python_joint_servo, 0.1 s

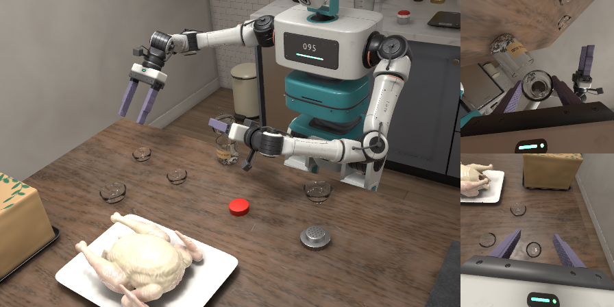R joints 68 65 -49 103 -119 77 34, 605 -387 173, 67 -3 -74, -5 -100 -1, 88. L joints 49 12 -45 78 -68 71 80, 445 -133 132, -29 -94 -20, 77 -35 54, 79. Torso joints 388. Base. Camera 1397 788 892, -61 -58 -55, -64 76 -10
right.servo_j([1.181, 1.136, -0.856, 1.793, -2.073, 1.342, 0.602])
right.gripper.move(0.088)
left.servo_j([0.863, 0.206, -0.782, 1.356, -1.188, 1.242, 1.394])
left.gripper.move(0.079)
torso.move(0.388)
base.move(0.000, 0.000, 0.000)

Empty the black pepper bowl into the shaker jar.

left.servo_j([0.807, 0.182, -0.735, 1.288, -1.100, 1.264, 1.328])
left.gripper.move(0.074)
